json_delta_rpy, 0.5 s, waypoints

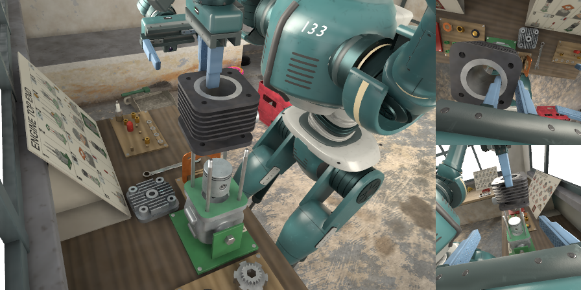R 315 -87 1069, 1 97 -26, 100 -1 -1, 110. L 337 69 1110, -1 -3 -100, -8 -100 3, 26. Base. Camera 563 511 1366, -39 -67 -63, -89 45 6

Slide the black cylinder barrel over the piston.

{"right": {"position": {"x": -0.3, "y": 0.0, "z": 0.2}}, "left": {"position": {"x": -10.2, "y": -5.5, "z": -10.8}, "rotation": {"roll": 1.4, "pitch": -0.3, "yaw": 4.4}, "grip": 0.14}}
